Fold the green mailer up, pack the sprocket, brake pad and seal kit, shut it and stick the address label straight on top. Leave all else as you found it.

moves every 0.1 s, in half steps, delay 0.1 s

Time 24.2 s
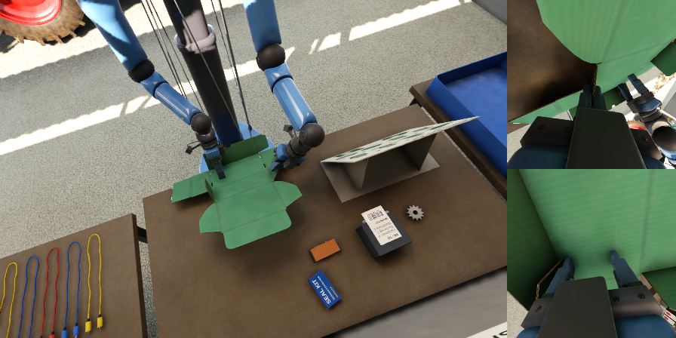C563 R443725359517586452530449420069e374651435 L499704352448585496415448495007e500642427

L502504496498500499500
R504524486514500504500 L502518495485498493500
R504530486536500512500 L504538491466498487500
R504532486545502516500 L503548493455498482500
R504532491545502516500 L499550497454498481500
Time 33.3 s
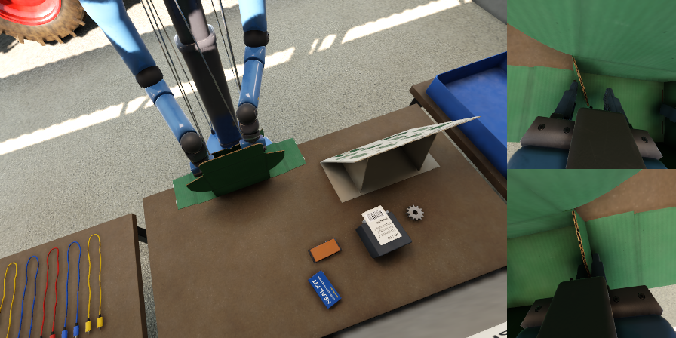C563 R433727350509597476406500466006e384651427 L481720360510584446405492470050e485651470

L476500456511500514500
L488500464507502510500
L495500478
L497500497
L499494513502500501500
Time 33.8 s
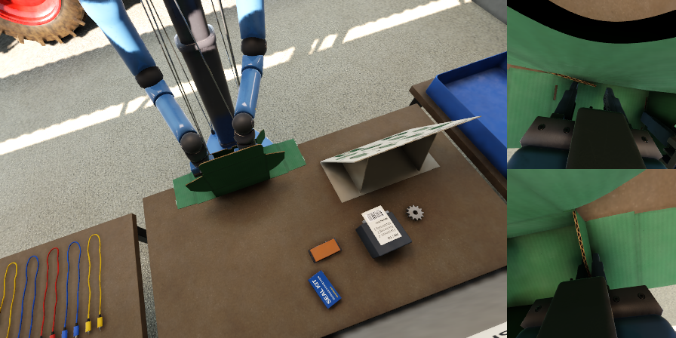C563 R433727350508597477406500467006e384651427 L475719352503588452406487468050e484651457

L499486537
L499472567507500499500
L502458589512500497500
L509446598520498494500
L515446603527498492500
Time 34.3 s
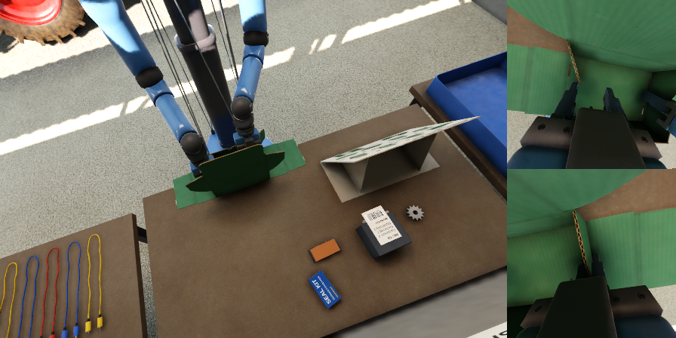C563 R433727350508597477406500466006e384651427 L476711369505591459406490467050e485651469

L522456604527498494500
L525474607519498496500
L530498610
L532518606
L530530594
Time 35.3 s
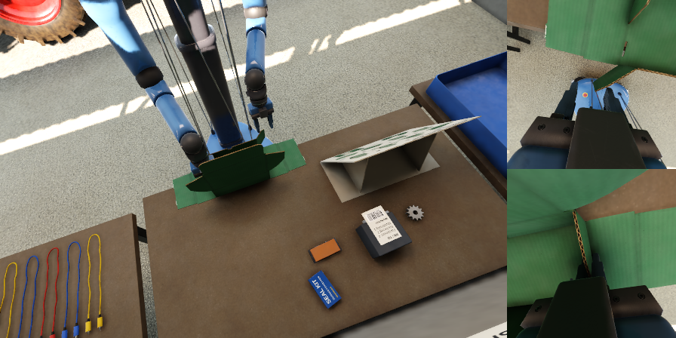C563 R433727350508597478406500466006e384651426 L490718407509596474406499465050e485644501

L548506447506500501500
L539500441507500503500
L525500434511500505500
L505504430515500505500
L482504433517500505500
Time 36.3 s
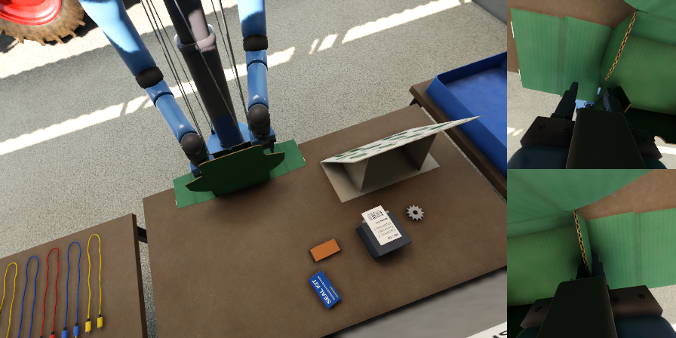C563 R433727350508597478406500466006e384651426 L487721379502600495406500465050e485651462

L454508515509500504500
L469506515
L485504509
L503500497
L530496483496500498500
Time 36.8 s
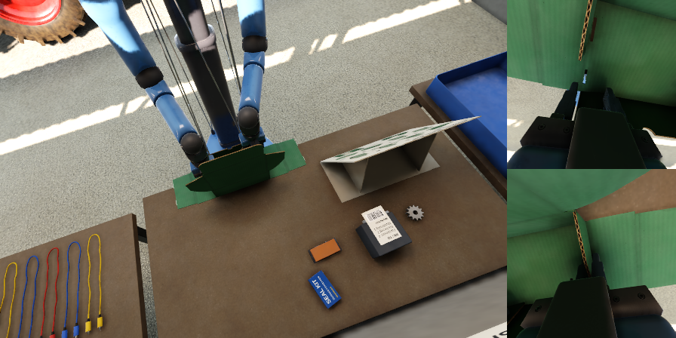C563 R433727350508597478406500466006e384651426 L478722383500600501406500465050e484651460

L555494479491500496500
L573490493486500496500
L584492518483500499500
L583500544483500508500
L577506563487500518500
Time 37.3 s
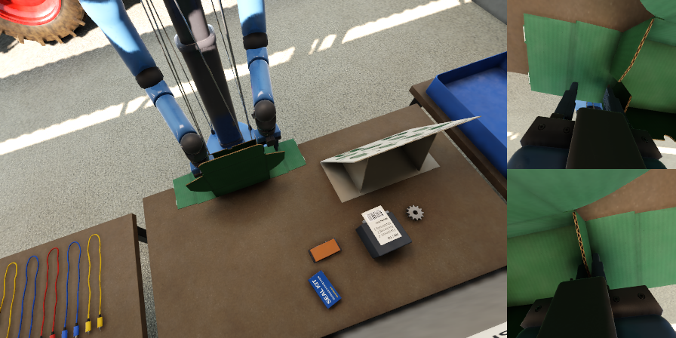C563 R433727350508597478406500466006e384651426 L496720383500599489406496466050e484651465

L572510569489500526500
L571512571489500530500
L570514573490500533500
L567518571490498533500
L549528557485496535500
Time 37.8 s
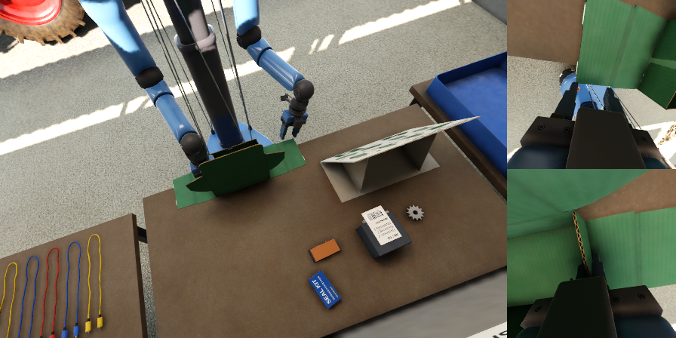C563 R433727350508597478406500466006e385651426 L516723403473594478411467467050e478651472

L527540538478494534500
L497556516469488535500
L474568495464484532500
L465566476462478527500
L468558459462474520500
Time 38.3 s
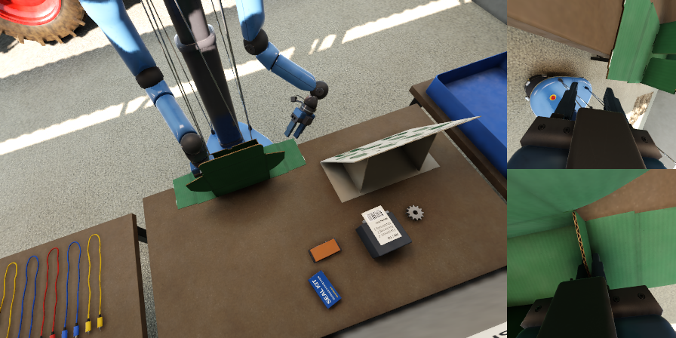C563 R433727350508597478406500466006e384651426 L517737409449571451431433474050e485651465

L472546439462466512500
L477532424462460503500
L485520445477472498500
L494508480492488499500
hold
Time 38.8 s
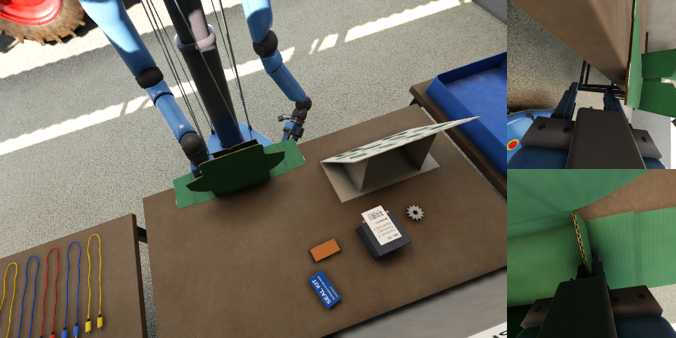C563 R433727350508597478406500466006e384651426 L512746395463548421443421479050e494651460

hold
hold
hold
hold
L496500498
hold
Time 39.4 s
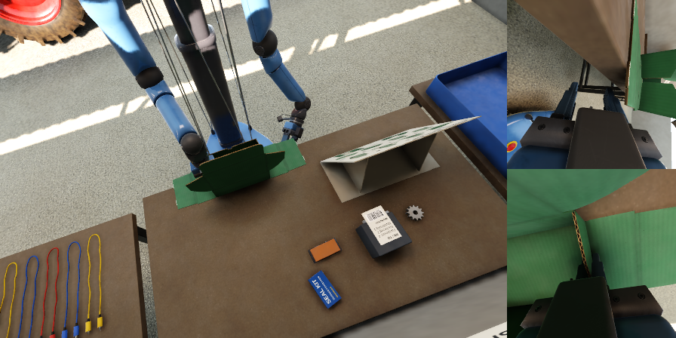C563 R433727350508597479406500466006e385651426 L511746395463548420443421479050e493651460

L498500499
hold
hold
L503470499500502509500
L505442498497504516500
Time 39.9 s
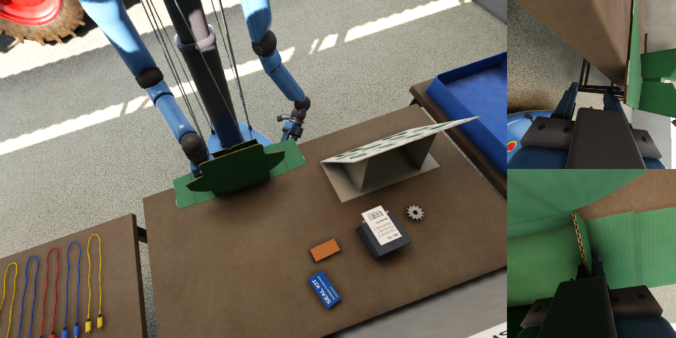C563 R433727350508597478406500466006e385651426 L511745395462547420443420479050e493651461

L503432497498506519500
L496432494499510517500
L489434491501512512500
L485436489506512507500
L481440485509514504500
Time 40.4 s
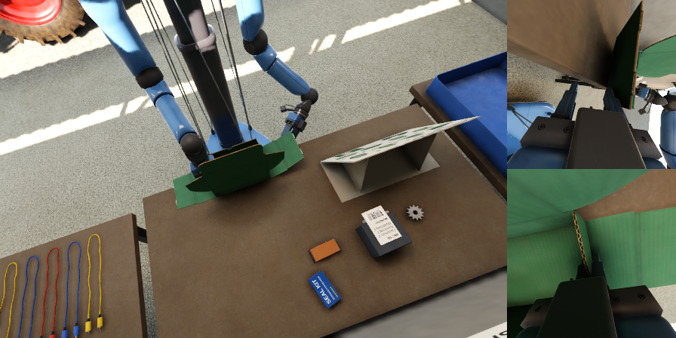C563 R433727350508597479406501467006e385651426 L510726394450542424453413483050e484651465

L477444479509516500500
L478450466509514495500
L478456455510512493500
L481464444511508490500
L480468436511506485500
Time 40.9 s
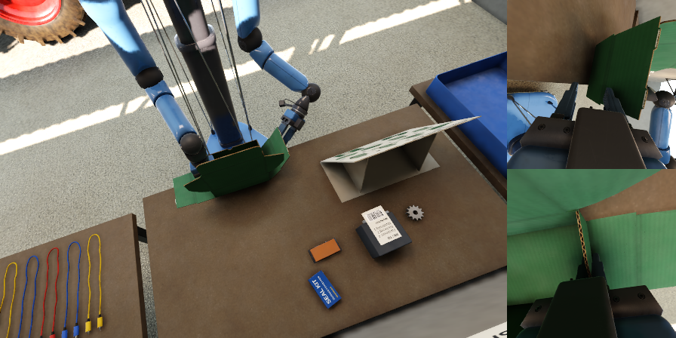C563 R433727350508597478406500467006e385651426 L503712384444553437446418480050e479651469

L476472441510502478500
L472476455507498475500
L480486476504498482500
L493494490
hold
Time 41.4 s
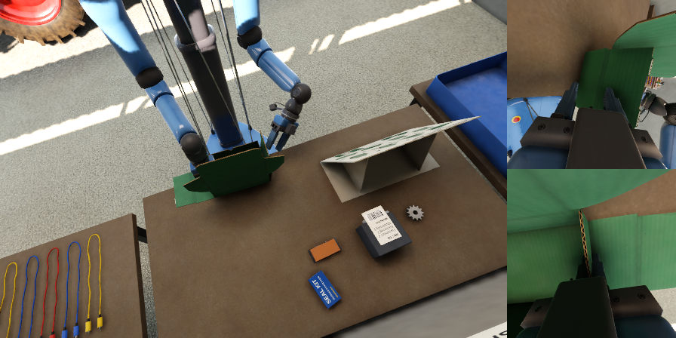C563 R433727350508597478406500467006e385651426 L498706375453565440433430476050e479651472

L502502496
hold
hold
L484502486500506496500
L467506476501510492500
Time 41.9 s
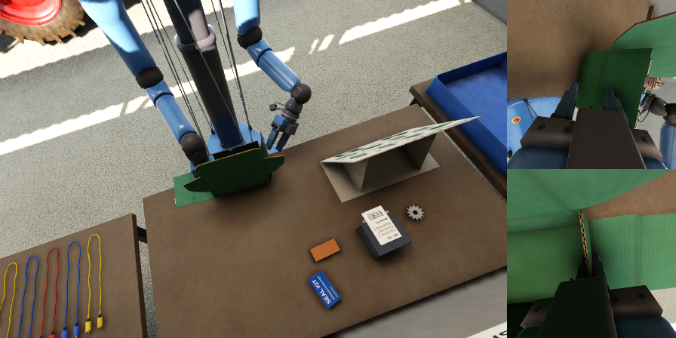C563 R433727350508597478406500467006e385651426 L498706375453565440433430476050e479651472

L459512475501508492500
L459516479501502494500
L459518484502500490500
L462522487505500485500
L471530491510500472500
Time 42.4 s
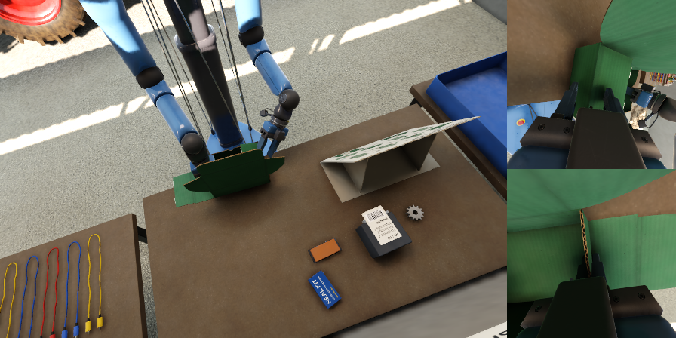C563 R433727350507597478406499467006e385651426 L487709370456570443426436479050e480651474

L483538495514500458500
L493540497516500450500
L496538498516500450500
L501538498516500450500
L503538497515500452500
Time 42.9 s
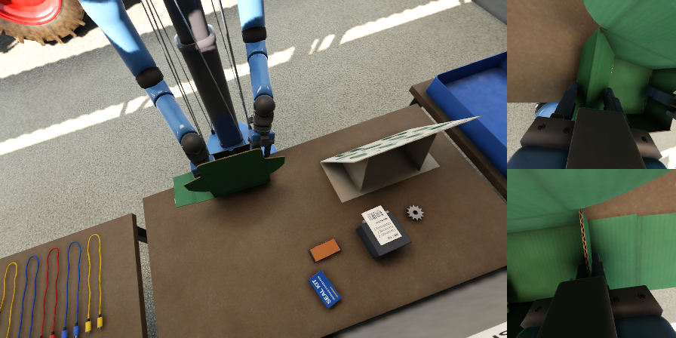C563 R433727350507597478406499467006e385651426 L483718369489588453407474473050e483651475

L503524497509500469500
hold
hold
hold
L511504500502500495460
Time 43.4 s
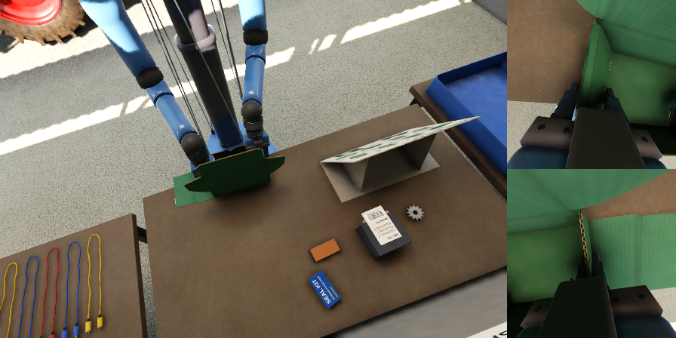C563 R433727350507597478406499467006e385651426 L484722369505590458404493472050e485651472

L519506502502498490460
L519506502502498490460
L514506502503500493500
L509504500502500496460
L508504501502500496466
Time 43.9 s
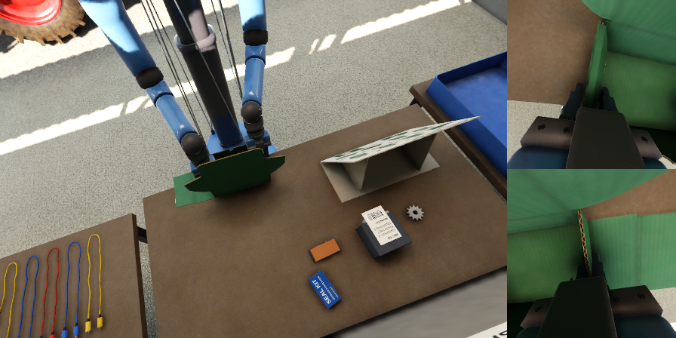C563 R433727350507597478406500467006e385651426 L486723370511591459404498472028e485651471

hold
hold
hold
hold
hold
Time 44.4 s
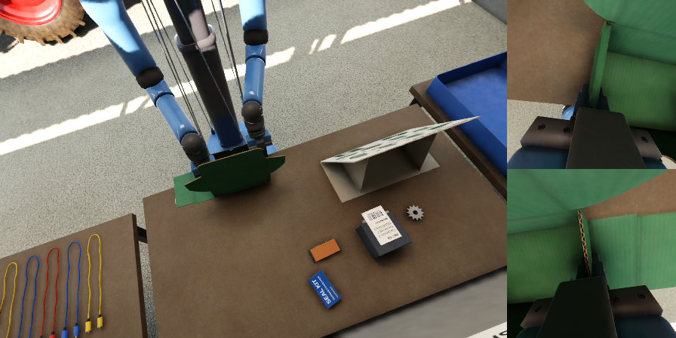C563 R433727350507597478406499467006e385651426 L488723371512590459404500471013e485651472

L499508497502500501508
L497512497
L497516497
L497520497
L497520497499500502508
L499522497
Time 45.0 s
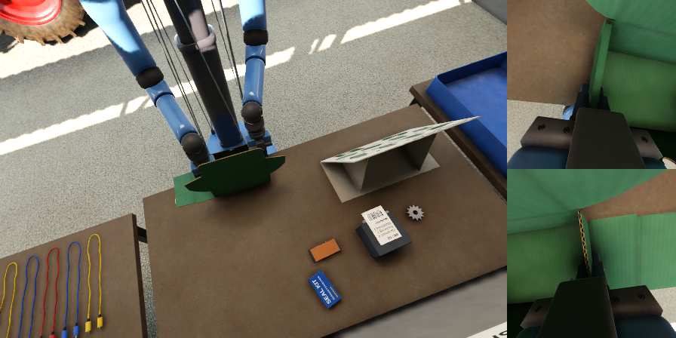C563 R433727350507597478406499467006e385651426 L488724371512591460404501471014e485651471

L497520497
L497522497
hold
hold
hold
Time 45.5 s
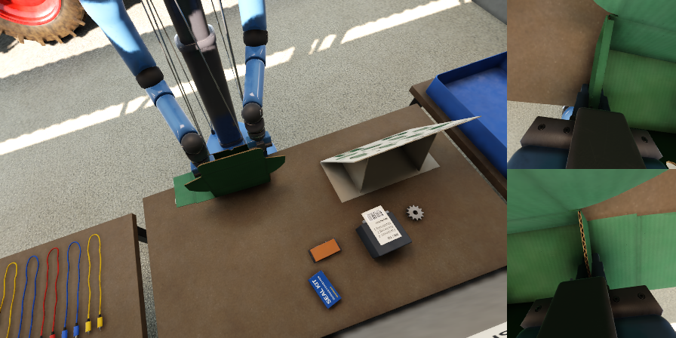C563 R433727350507597478406499467006e385651426 L488725371512591460404500471014e485651470

R497520503497498497540 L500520496498500499490
R497516503497498497540
R497510503499500497540
R497498503499500497540
R498460504499498497540
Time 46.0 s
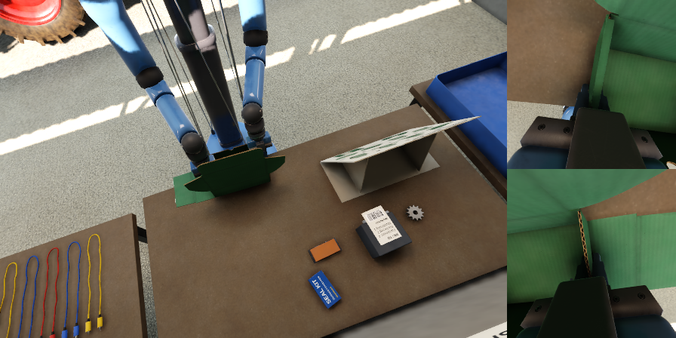C563 R433727350507597478406499467017e385651426 L488725371512591461404500472013e485651470

R500414500499498497525
R499394502
R492398503501500498500
R463444505506500492500
R428496510511502485500
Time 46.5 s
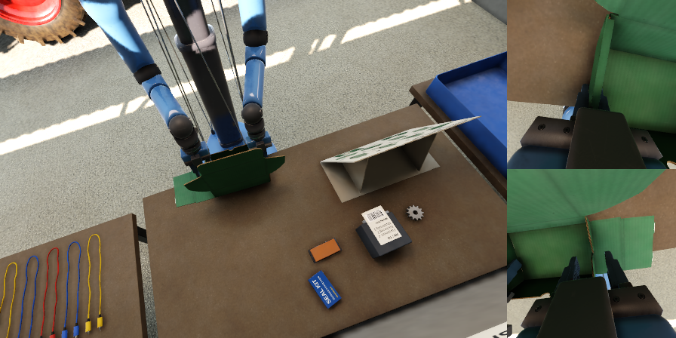C563 R431704352510597478406502466050e381651431 L488725371512591461404500472013e485651470

R407528513515502481500
R399540514516500479500
R398546514516500479500
R398546514516502479500
R398546514516502479500
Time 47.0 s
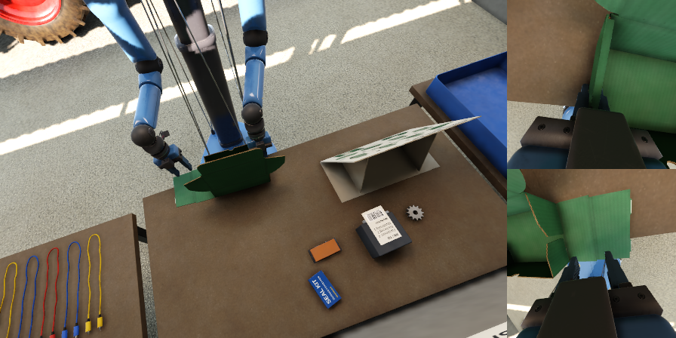C563 R402714357531595492409527469050e383650441 L488725371512591461404500472013e485651470

R399546514516502479500
R415550515515502476500
R439556514510506472500
R476566514503510464500
R510572513495514456500
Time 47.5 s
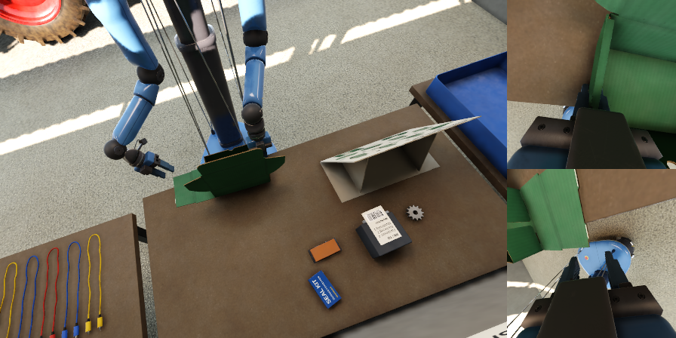C563 R383726362553585499418551476050e385651432 L488725371512591461404500472013e485651470

R530566507490518458500
R538558499488520462500
R546548485484524467500
R557538466477534472500
R554518463480534476500
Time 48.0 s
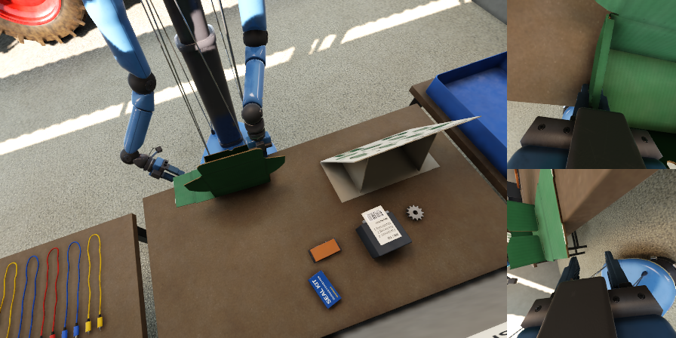C563 R393742361578558476438576481050e379651421 L488725371512591461404500472013e485651470

R535486472489522480500
R517458481499508482500
R509440491505500483500
R508432497510492487500
R513432501510488493500
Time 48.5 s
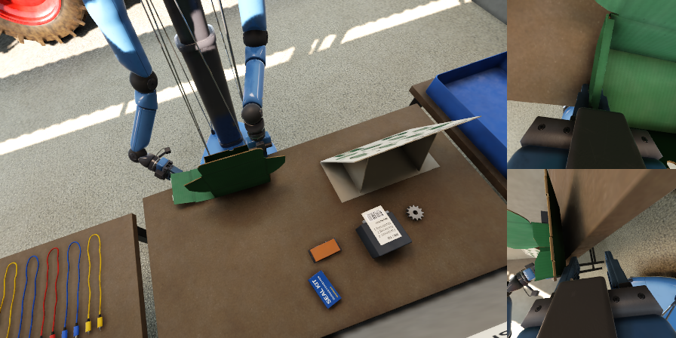C563 R400731356584542465451586486050e381651425 L488725371512591461404500471013e485651470

R522434501510486498500
R529438500510484502500
R534444493508484508500
R541452486505486509500
R547458473503490512500
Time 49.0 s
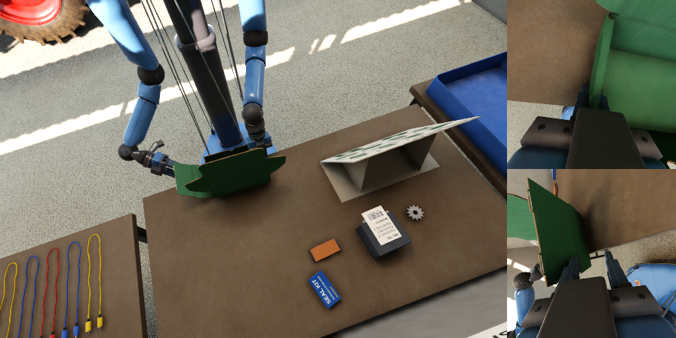C563 R406716356586547479450585485049e385651432 L488725371512591461404500471013e485651470

R552464462501492518500
R557470464497496523500
R558472473490500526500
R544478485491502520500
R520490494496502509500
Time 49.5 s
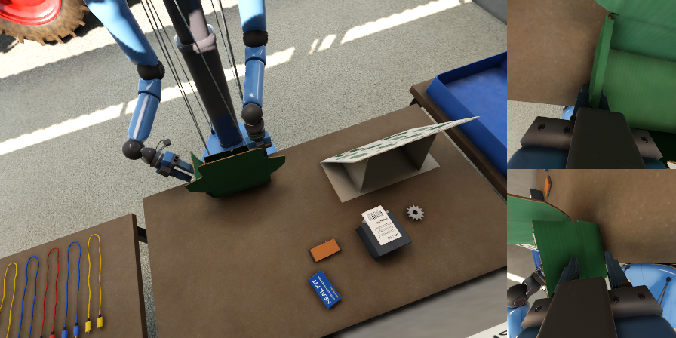C563 R421707348575563481434573480050e384651436 L488725370512591461404501471013e485651470

R506500496499500502500
hold
R500502496
R509504500499500502500
R528506506497502507500
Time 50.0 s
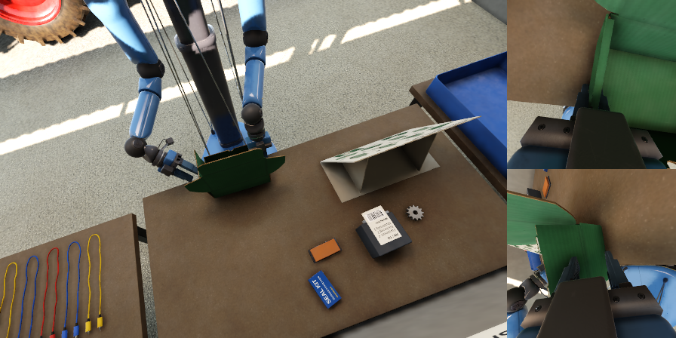C563 R422706348573565480432571479050e384651438 L488725370512591461404501471013e485651470

R541510512496502509500
R544514513
R541518512497500507500
R540520509494500513500 L499520497
R534528508494500524500
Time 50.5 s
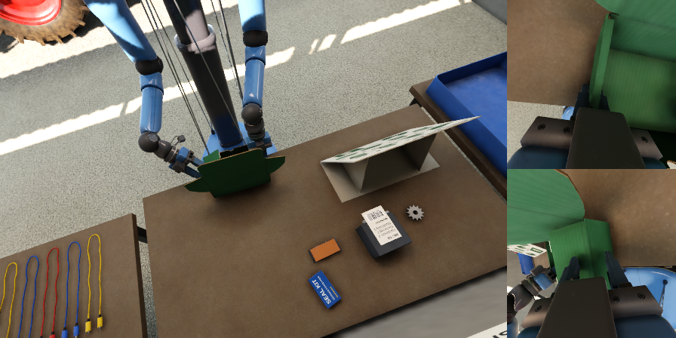C563 R433709351567570476426564477050e381650442 L488725370512591461404501471013e485651470

R520536504490500537500
R510538502486500546500
R504538500484500550500
R501538498484500550500
R500540496484500550500
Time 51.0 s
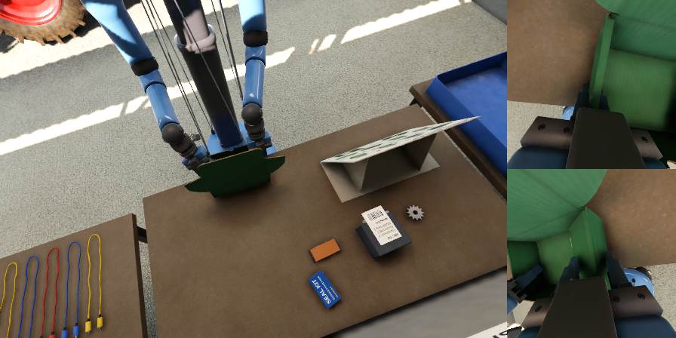C563 R436717353538586467409530472050e377650441 L488725370512591461404500471013e485651470

R500532496489500539500
R500514496494500519500
hold
hold
hold
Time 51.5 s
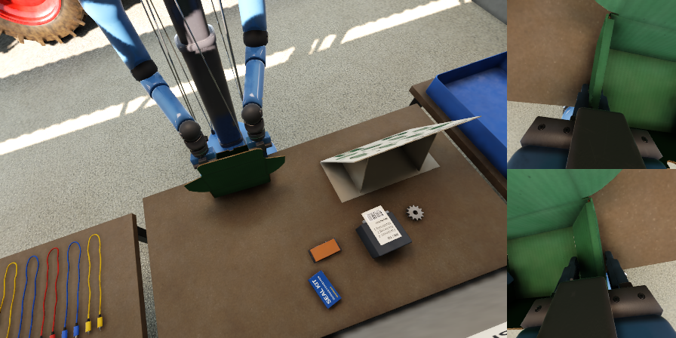C563 R436722353519590461405507471050e377651436 L488725370512591461404500472013e485651470

R490504493500500504460
R483508490498500510460
R484508491498502510460
R488506492499502508500
R494504495500500504460
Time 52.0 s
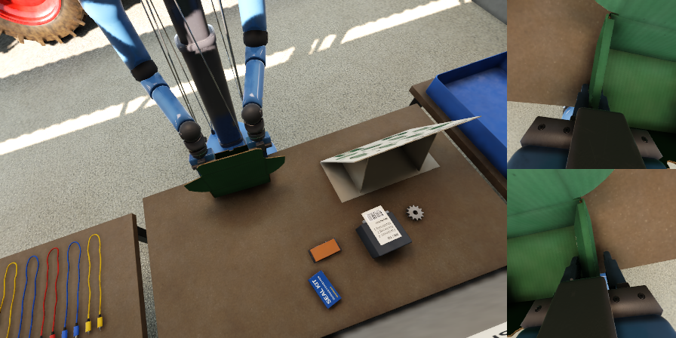C563 R433723352514590460404502472038e377651436 L488725370512591461404500472013e485651470

R494504495499500502468
hold
hold
R504506500
hold
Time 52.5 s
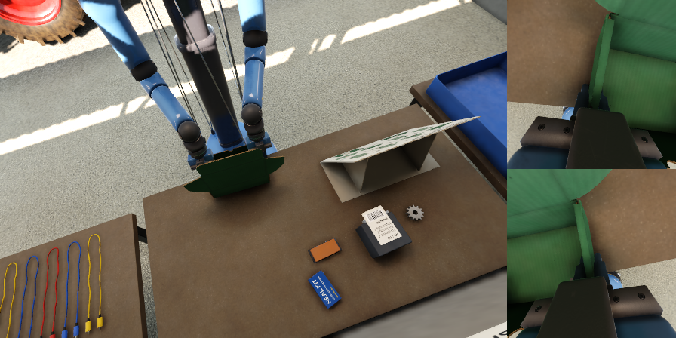C563 R432723351512590459404500472013e377651436 L487725370512591461404500472013e485651470

hold
hold
R504510500503500499508
R506512501
R506516501
R506522501
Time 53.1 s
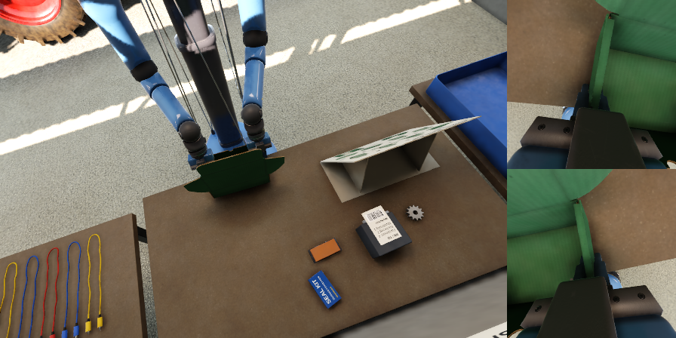C563 R432723351512590459404500472014e377651436 L487725370512591461404500472013e485651470

R506522501501500498508
R506522501501500498500
R504520500
R505522498
hold
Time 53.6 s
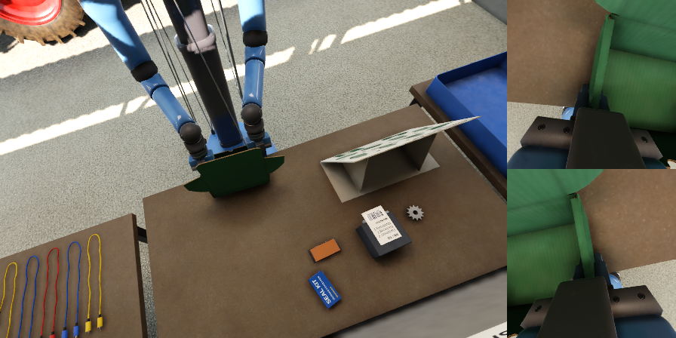C563 R432725351512591459404500472014e378651435 L487725370512591460404500472013e485651470

R505520498
hold
hold
R518496493498498499500 L514496498500498500500
R534474487498496499500 L528476495500494500500
R556466477498494499500 L545466492500492500500
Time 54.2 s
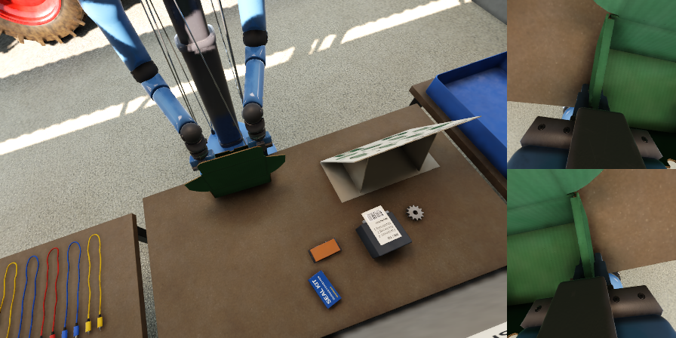C563 R434724351512591460404500471014e378651435 L489724370513591460404500471013e485651471

R572474477499492497500 L560474494501490503500
R587486473499490497500 L570486494499488502500
R594494470498488499500 L578494493500486500500
R597498469498486499500 L581500490500486500500
R598500467501486498500 L582500488502486501500
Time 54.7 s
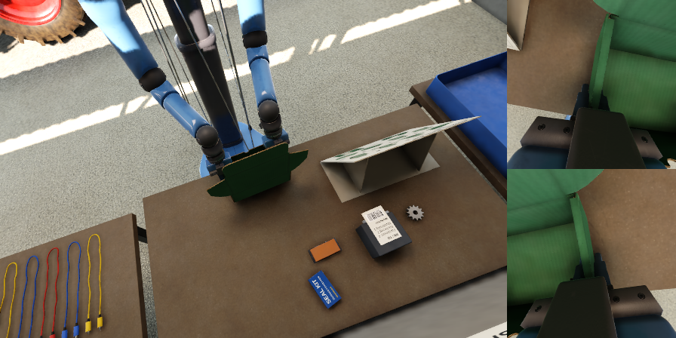C563 R457720342517591461408500460014e392650420 L510720368517591462409500460013e484651467

R600500468501488498500 L581500490502486501500
R592498471499488497500 L576498492500488500500
R557498484 L545498496499492502500
R519498496498498499500 L514498498
L497498501500500500500
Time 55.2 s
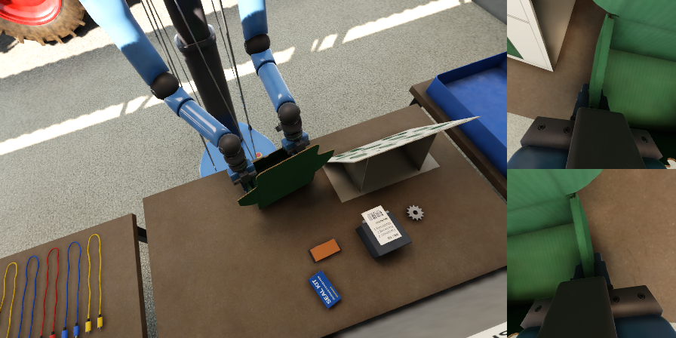C563 R475720336520591464412500453014e405646409 L526720366520591464412500452013e486651461

hold
L496498498 B500500499
B502504492
B506511478
B510519462
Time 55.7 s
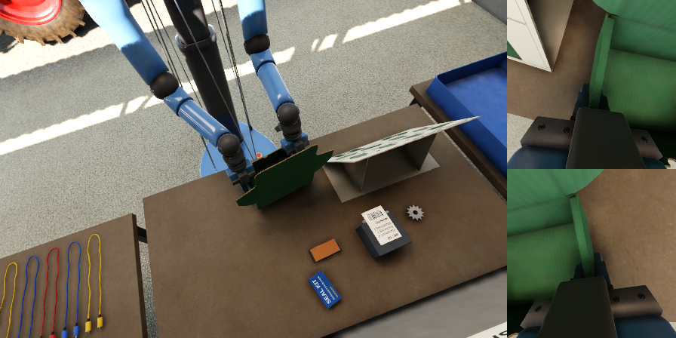C563 R474720335520591463411500454014e405646409 L525720364520591463412501453013e486651461

B514525449
B517530440
B519532434
B520533430
B520532432
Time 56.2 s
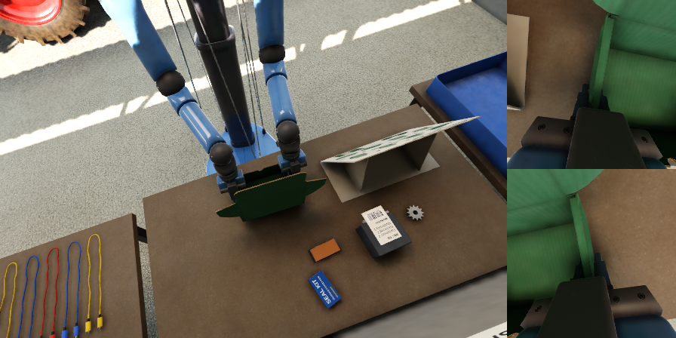C563 R461720323510591459403500477014e412646411 L517720339510591460403500476013e503651441

B518530437
B515526445
B511520457
B507513471
B503506486
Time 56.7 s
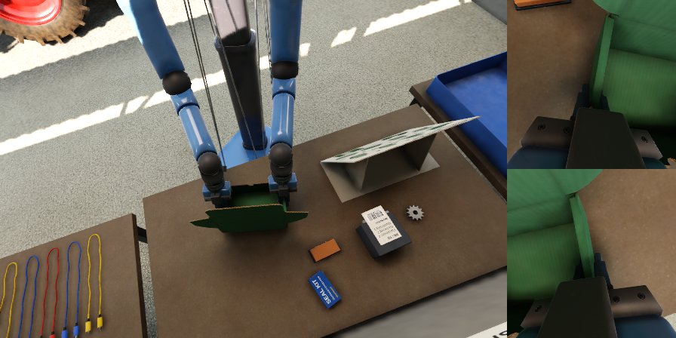C563 R448720315502591458400500496014e416646412 L506720321502591459400500495013e512651424

B501505491
B500510483
B501519466
B502527451
B503533441
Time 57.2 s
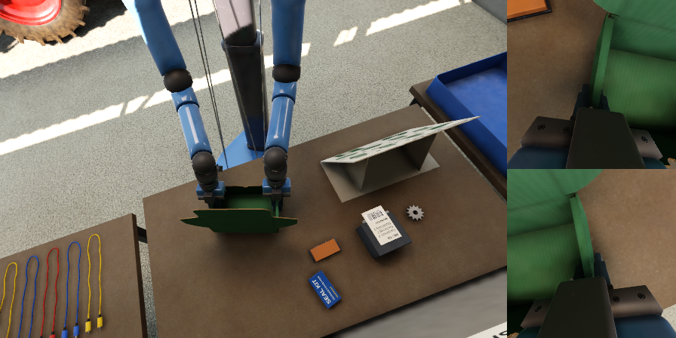C563 R441720316499591458400501504014e418646414 L500720317500591458400501503013e514651420

B503537435
B504539431
B504538431
B503535435
B502530443
